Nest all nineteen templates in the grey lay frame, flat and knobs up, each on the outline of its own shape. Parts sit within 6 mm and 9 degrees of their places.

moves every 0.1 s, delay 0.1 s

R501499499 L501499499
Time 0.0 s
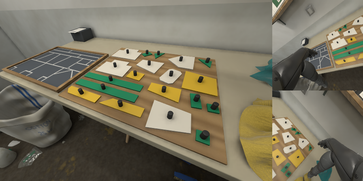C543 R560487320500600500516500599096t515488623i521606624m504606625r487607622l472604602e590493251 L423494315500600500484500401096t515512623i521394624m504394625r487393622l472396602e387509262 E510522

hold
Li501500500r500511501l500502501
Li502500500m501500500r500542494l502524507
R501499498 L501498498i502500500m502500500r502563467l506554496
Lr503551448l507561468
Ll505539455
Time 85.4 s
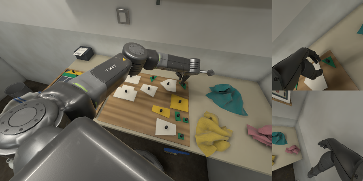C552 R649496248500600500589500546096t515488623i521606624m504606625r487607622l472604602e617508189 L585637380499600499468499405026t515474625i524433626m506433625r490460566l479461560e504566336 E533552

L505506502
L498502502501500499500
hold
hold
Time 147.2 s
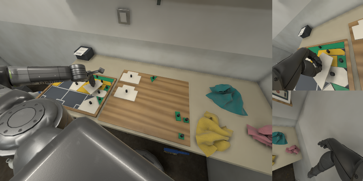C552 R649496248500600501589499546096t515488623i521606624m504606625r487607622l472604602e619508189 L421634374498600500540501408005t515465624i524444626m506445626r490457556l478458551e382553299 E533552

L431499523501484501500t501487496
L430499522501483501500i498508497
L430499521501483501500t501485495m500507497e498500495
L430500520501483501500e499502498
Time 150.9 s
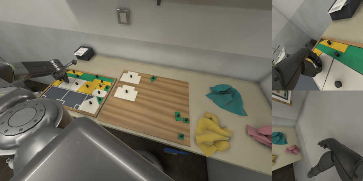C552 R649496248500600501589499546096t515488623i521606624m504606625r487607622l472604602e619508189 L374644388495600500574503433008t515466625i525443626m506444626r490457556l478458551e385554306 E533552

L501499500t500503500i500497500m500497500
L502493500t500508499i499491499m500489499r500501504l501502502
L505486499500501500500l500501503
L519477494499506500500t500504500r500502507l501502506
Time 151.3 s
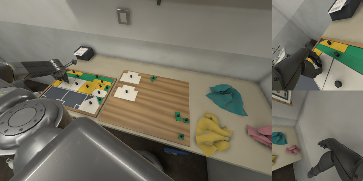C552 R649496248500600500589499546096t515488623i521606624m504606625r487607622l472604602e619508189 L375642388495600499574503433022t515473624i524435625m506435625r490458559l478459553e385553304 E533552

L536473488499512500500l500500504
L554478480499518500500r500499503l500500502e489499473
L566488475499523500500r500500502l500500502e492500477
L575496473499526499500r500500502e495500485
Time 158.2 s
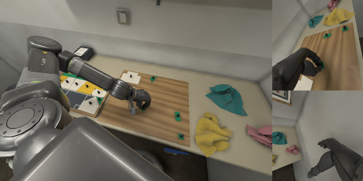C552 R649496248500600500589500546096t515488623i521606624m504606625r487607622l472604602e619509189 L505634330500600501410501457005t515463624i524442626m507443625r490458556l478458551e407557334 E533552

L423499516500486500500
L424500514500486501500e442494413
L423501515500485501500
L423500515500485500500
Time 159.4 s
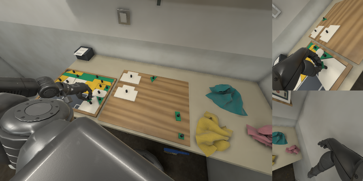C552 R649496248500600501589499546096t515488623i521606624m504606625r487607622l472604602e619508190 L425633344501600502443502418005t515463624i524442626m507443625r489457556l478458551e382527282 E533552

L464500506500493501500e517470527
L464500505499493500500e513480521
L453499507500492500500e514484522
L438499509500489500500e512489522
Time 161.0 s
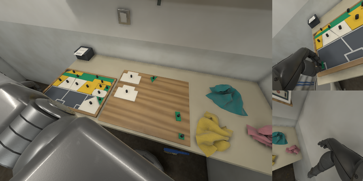C552 R649496248500600500589499546096t515488623i521606624m504606625r487607622l472604602e619509189 L344641355501600503490503401005t515463624i524442626m507443625r489457556l478458551e388539309 E533552

L502500500
hold
L501499501t503487495
hold
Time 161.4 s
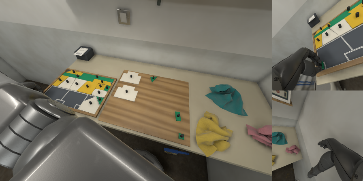C552 R649496248500600501589499546096t515488623i521606624m504606625r487607622l472604602e619509189 L344642355500600504490504401005t515463624i524442626m507443625r489457556l478458551e388540309 E533552

hold
L503499500
hold
L503498500
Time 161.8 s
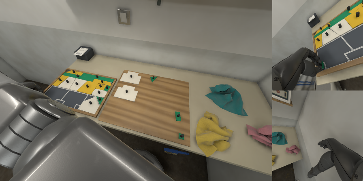C552 R649496248500600500589499546096t515488623i521606624m504606625r487607622l472604602e619508189 L345642355500600503490504401005t516463624i524442626m507443625r489457556l478458551e388539309 E533552

L502498501
hold
hold
L500499500499502500500
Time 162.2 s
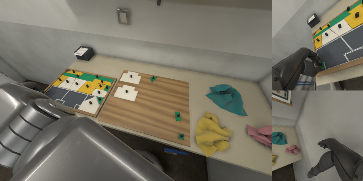C552 R649496248500600500589499546096t515488623i521606624m504606625r487607622l472604602e619508189 L345642355500600504490504401005t516463624i524442626m507443625r489457556l478458551e388539309 E533552

L499501499499503499500
L500504499
L501506500
L500505500
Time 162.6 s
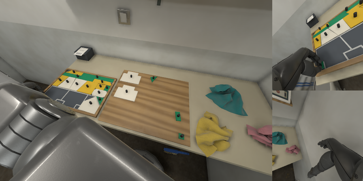C552 R649496248500600500589499546096t515488623i521606624m504606625r487607622l472604602e619508189 L344643354501600503488503401005t516463624i524442626m507443625r489457556l478458551e388542310 E533552

L500503500
L500501499
L499500499
hold
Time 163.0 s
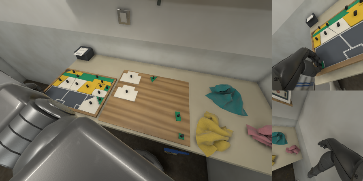C552 R649496248500600500589499546096t515488623i521606624m504606625r487607622l472604602e619508189 L344644354501600503488503401005t516463624i524442626m507443625r489457556l478458551e388543311 E533552

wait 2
Lt501490497i499506498m499505498
Lt500497499i500502499m500502499
L501500500t500501500i500499500m500499500
Lt500502500i500499500m500498500
Lt500502500i499498500m500498500
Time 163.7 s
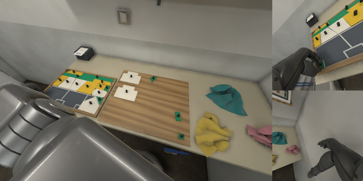C552 R649496248500600500589499546096t515488623i521606624m504606625r487607622l472604602e619508189 L343645354501600503488503401008t516463624i524440626m506441625r489457556l478458551e388544311 E533552

L502499500t500503500i499498500m500498500
L503494500t500508501i499494500m500494500r500501501l500501501
L506486499500501500500t500513501i500492500m500490500r501503503l500500503
L518476496500505501500t500514501m500492500r500502506l500501503
L536471492500510501500t500505500i500498500m500497500r500501504l501501506
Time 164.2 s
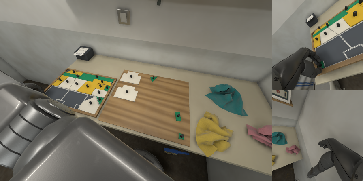C552 R649496248500600500589499546096t515488623i521606624m504606625r487607622l472604602e619508189 L345642354501600503487503401024t515472624i524433626m507433625r490460558l478459553e388538309 E533552

L557476488500516501500r500500503
L571486485500519500500t500497500r500500502
L578495484500521500500r500500502l500500502
L579498483500522500500r500500502
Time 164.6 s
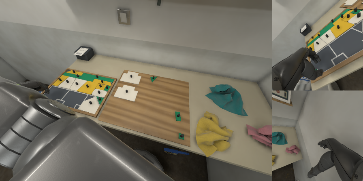C552 R649496248500600501589499546096t515488623i521606624m504606625r487607622l472604602e619509189 L365635349500600503468503405027t516474624i524433626m507432625r490460563l478460558e390522303 E533552

L579499483500523500500r500500502
L579499483499522500500r500500502l501501501
L579500482499522500500r500500502
L578500482499522500500
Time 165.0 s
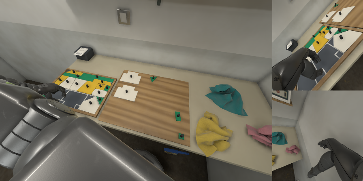C552 R649496248500600500589499546096t515488623i521606624m504606625r487607622l472604602e619508189 L395635343500600502442502418026t516474624i524433626m507432625r490460565l479461559e392515298 E533552

L578499481500522499500
L577499481500521499500
L577499481500521500500
L576500481499522500500
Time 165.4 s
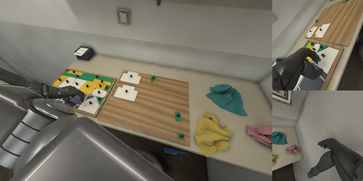C552 R649496248500600500589499546096t515488623i521606624m504606625r487607622l472604602e619508189 L423635335500600502422502438026t516474624i524433626m507432625r490460566l479461560e390516296 E533552

L577500480499522500500
L577500480499522500500
L577499480500521500500
L576499479500521500500
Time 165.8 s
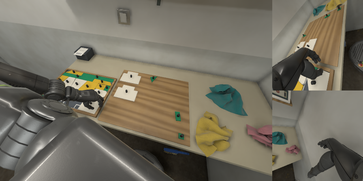C552 R649496248500600501589499546096t515488623i521606624m504606625r487607622l472604602e619509189 L452635328500600501407500463026t516474624i524433626m507432625r490460566l479461560e387528301 E533552

L575499479500521500500
L575499478500521500500
L576499478499521500500
L575499478499521500500
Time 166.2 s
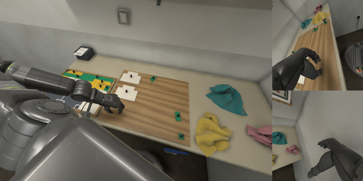C552 R649496248500600501589499546096t515488623i521606624m504606625r487607622l472604602e619509189 L481635319500600501401500489026t516474624i524433626m507432625r490460566l479461560e391552316 E533552

L576499477500522500500
L575500477500522500500e567572546
L575499476500522500500
L575499476500521500500
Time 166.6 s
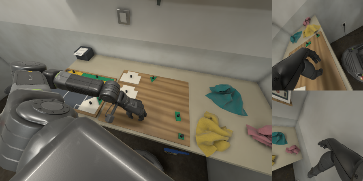C552 R649496248500600500589499546096t515488623i521606624m504606625r487607622l472604602e619509189 L509635311500600501402500518026t516474624i524433626m507432625r490460566l479461560e414580334 E533552

L576499475499521500500
L575499475499521499500
L574499475500522499500
L572500475500521499500
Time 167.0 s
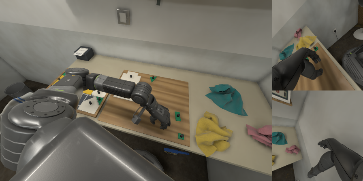C552 R649496248500600500589500546096t515488623i521606624m504606625r487607622l472604602e618509189 L537635302499600500410500544026t516474624i524433626m507432625r490460566l479461560e449592341 E533552

L562504478500518500500
L549508482500514499500
L529509489500509499500
L512507496
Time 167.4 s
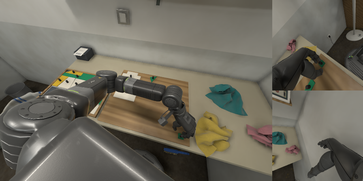C552 R649496248500600500589500546096t515488623i521606624m504606625r487607622l472604602e618508189 L560637294499600500423499564026t516474624i524433626m507432625r490460566l479461560e472595339 E533552

L501503500
hold
hold
hold
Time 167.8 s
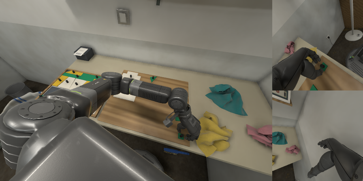C552 R649496248500600500589500546096t515488623i521606624m504606625r487607622l472604602e618508189 L562638293500600500424500565026t516474624i524433626m507432625r490460566l479461560e473595339 E533552

hold
hold
hold
L497499500
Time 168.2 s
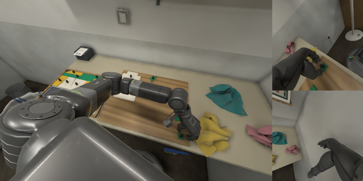C552 R649496248500600500589500546096t515488623i521606624m504606625r487607622l472604602e618508189 L561638293500600500424500565026t516474624i524433626m507432625r490460566l479461560e473595339 E533552

hold
hold
hold
L500508499t499498500i500503500m500502500
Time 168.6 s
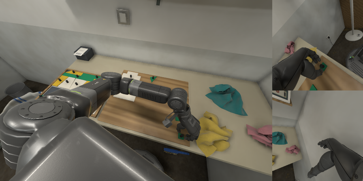C552 R649496248500600500589500546096t515488623i521606624m504606625r487607622l472604602e618508189 L561638293500600500424500565026t516474624i524433626m507432625r490460566l479461560e472595339 E533552

L500516499t499495500i500506500m500505500e501504497
L499518499t500495500i500506500
L499512501t500495500i500507500m500505500
L499506501t500496500i500506500m500505500
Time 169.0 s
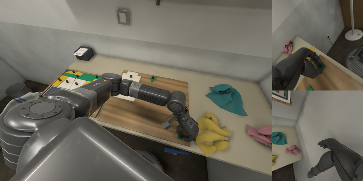C552 R649496248500600500589500546096t515488623i521606624m504606625r487607622l472604602e618508189 L561644293500600500424500565015t515468624i524439626m507437625r490460566l479461560e472597338 E533552

Lt500496500i500507499m500505500
L499500500t500496500i500507499m500505500
Lt500499500i500505500m500505500
Lt500498499i500501499m500501499
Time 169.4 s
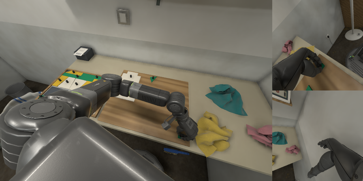C552 R649496248500600500589500546096t515488623i521606624m504606625r487607622l472604602e618508189 L561645293500600500424500565007t515467625i524446626m507443626r490460566l479461560e472597338 E533552

Lt501492497i499502498m500502498r500500499l500500499
Lt502486496i499504498m499504498r500500497l500500497
L499498500t502485495i498506498m499506497l501500497
L499492500i498507498m499507497r500500497
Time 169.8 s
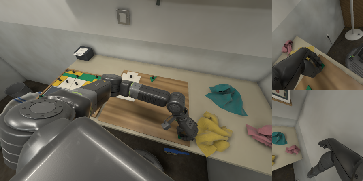C552 R649496248500600500589500546096t515488623i521606624m504606625r487607622l472604602e618508189 L561645293500600500424500565005t515464624i524445625m506442625r490460564l479461557e472597338 E533552

L497485501i498508497m500508497r500500497l501499497
L488475504t501488496
L475470508r500500497l500500498
L455475513r500499497l500500498
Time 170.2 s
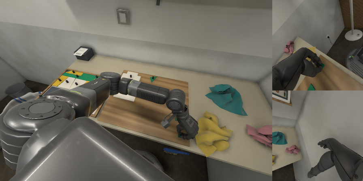C552 R649496248500600500589500546096t515488623i521606624m504606625r487607622l472604602e618508189 L555636295500600501424500565004t515464624i524446625m506443625r490460560l479460554e468594341 E533552

L437487518499500500500
L426496521
L423499522r500499498l500499498
L423500522
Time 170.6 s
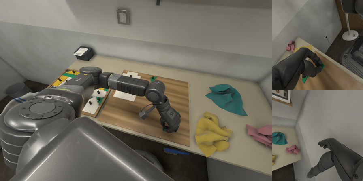C552 R649496248500600500589500546096t515488623i521606624m504606625r487607622l472604602e618508189 L533634301501600500424501565004t515464624i524446625m506443625r490459558l479460553e442588342 E533552

L423500522499500500500
L424500521r499499499l500499499
L423500522
L424500522
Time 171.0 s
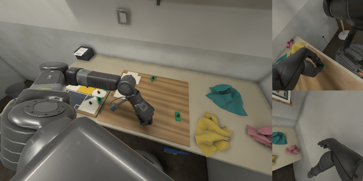C552 R649496248500600501589500546096t515488623i521606624m504606625r487607622l472604602e619509189 L504634309501600499424501565004t515464624i524446625m506443625r490458556l478459551e411575333 E533552

L423500523499500500500
L424500523
L424500523
L424500523500500500500
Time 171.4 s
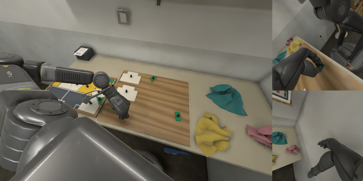C552 R649496248500600501589500546096t515488623i521606624m504606625r487607622l472604602e619509189 L476634317502600499423502564004t515464624i524446625m506443625r490458556l478458551e392553318 E533552

L424500523e478456461
L424500523e486467467
L425500523e489477471
L424500523499500500500
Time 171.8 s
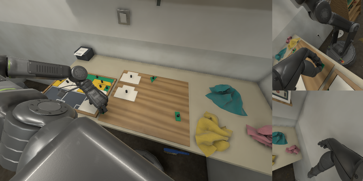C552 R649496248500600501589499546096t515488623i521606624m504606625r487607622l472604602e619509189 L447634326502600499423503564004t515464624i524446625m506443625r490458556l478458551e385539304 E533552

L425500523
L427500523
L429503522t500488496m499508496r500499500
L442511518
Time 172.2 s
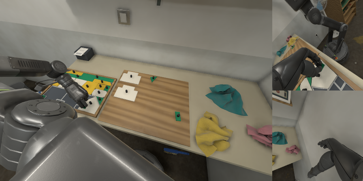C552 R649496248500600501589499546096t515488623i521606624m504606625r487607622l472604602e619509189 L418634334503600498423504563004t515464624i524446625m506443625r490458556l478458551e384536300 E533552

L460519512
L480521507
L493516503t500489497i498506498m500507497
L500508501t499492498i499504498m500505497
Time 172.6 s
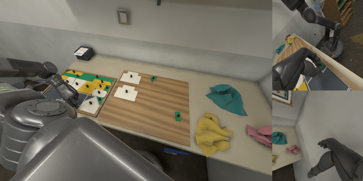C552 R649496248500600500589499546096t515488623i521606624m504606625r487607622l472604602e619509189 L408641337503600498423504564004t515464624i524446625m506443625r490457556l478458551e385540303 E533552

hold
hold
Lt500491497i499504499
hold
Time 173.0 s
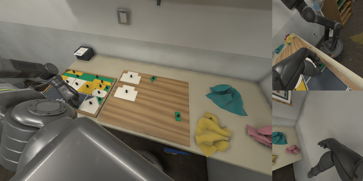C552 R649496248500600501589499546096t515488623i521606624m504606625r487607622l472604602e619509189 L407642337503600498423503564005t514464624i524446625m506443625r490457556l478458551e385541304 E533552

hold
hold
L503499501
hold
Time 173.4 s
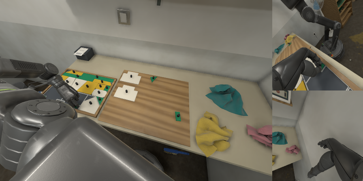C552 R649496248500600500589499546096t515488623i521606624m504606625r487607622l472604602e619509189 L408642337502600498423503564005t514464624i524446625m506443625r490457556l478458551e385540304 E533552

L503500501
hold
hold
hold
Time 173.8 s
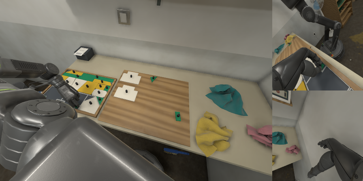C552 R649496248500600500589499546096t515488623i521606624m504606625r487607622l472604602e619509189 L408642337502600498423503564005t514464624i524446625m506443625r490457556l478458551e385541304 E533552

L500500500500503500500
L499501500500505500500
L500504500
L501506501500502500500
L502506500
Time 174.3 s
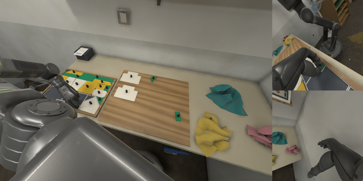C552 R649496248500600501589499546096t515488623i521606624m504606625r487607622l472604602e619509189 L408643337502600498426503567005t514464624i524446625m506443625r490457556l478458551e385542305 E533552

L502504499
L503502498
L504500498
hold
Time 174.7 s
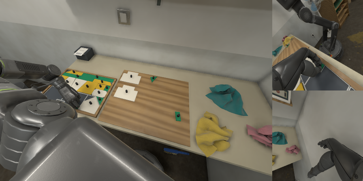C552 R649496248500600500589499546096t515488623i521606624m504606625r487607622l472604602e619509189 L408645336503600498426503568005t514464624i524447625m506443625r490457556l478458551e385542305 E533552

Lt501489497i498505498m500506498
Lt501491497m500505498
hold
Li499504498
Lt500496499i500502499m500503499
L501501501t500500501i501500500m500500501
Lt500501500i500499500m500499500
Lt500501500i499498500m500498500
Lt500502499i500497500m500497499
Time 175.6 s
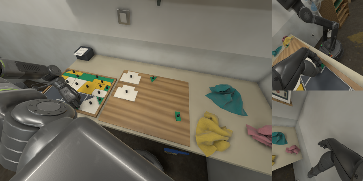C552 R649496248500600501589499546096t515488623i521606624m504606625r487607622l472604602e619509189 L409645336503600498426503568007t514466625i524446625m506441625r490457556l478458551e385542305 E533552

Lt500503500i500496501m500497500
L502497501t501508500i501486501m500492500r500501502l500501503
L502491501t501506500i501484500m500494500r500502506
L510482505500498500500i500485500r500501505l501502506
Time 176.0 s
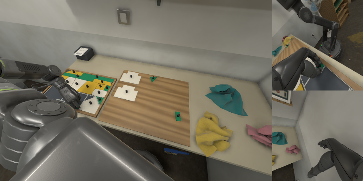C552 R649496248500600500589499546096t515488623i521606624m504606625r487607622l472604602e619509189 L409644336503600498426503568019t514471624i524438625m506435625r490458557l478459552e385542305 E533552

L523473511500495500500i500497500
L541474520500492500500i500502500m501499500r500500502l500500503
L554482527500489501500i500504500r500500502l500500502
L564493531500487501500r500500502
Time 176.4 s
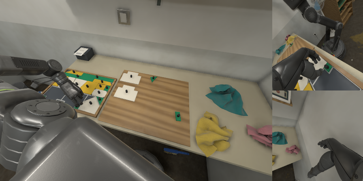C552 R649496248500600501589499546096t515488623i521606624m504606625r487607622l472604602e619509189 L418636341502600498422503562026t515473624i524431625m506433625r490459562l478460557e385541305 E533552

L567498533500486501500r500500502
L566499533500487500500r500500502l501500501
L566499533500487500500
L566499532500486500500r500501501
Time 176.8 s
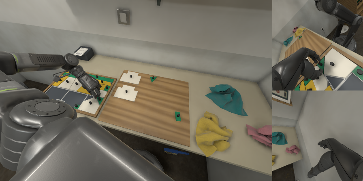C552 R649496248500600500589500546096t515488623i521606624m504606625r487607622l472604602e619509189 L443635353501600498412502548026t515474624i524433625m507432625r490459565l479461559e390550314 E533552

L566499532501486500500r500501501
L565499532501486500500
L566499532501487500500
L566499532500487500500
